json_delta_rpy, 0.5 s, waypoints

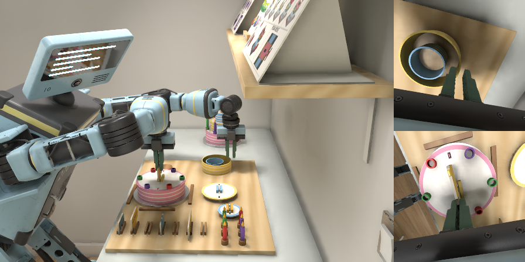R 425 9 133, 0 0 -100, 100 0 0, 3. L 680 246 82, 0 0 -100, 100 0 0, 14. Base. Camera 628 -1207 676, -5 95 -32, 100 5 -2

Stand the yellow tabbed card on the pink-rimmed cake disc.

{"right": {"position": {"x": -0.1, "y": 0.0, "z": -4.1}, "rotation": {"roll": -0.2, "pitch": -0.5, "yaw": 0.0}, "grip": 0.04}, "left": {"position": {"x": 0.0, "y": -0.7, "z": 0.4}, "rotation": {"roll": 0.0, "pitch": -0.1, "yaw": 0.0}}, "base": {"forward": 0.1, "left": -0.1, "turn_left": 0.0}}
